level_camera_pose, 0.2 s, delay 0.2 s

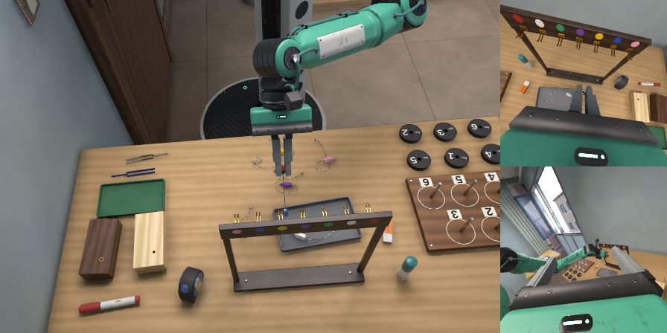R -289 341 787, 79 7 -61, -61 22 -76, 110. L 28 692 442, 3 76 -65, -100 -1 -6, 7. Camera 1770, -4 84 54, 100 5 0
R428585447579507439439522424110 L507673360503576435400499494007

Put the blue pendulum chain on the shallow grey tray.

R428585447579507439439521424110 L510676364503576435400499494007
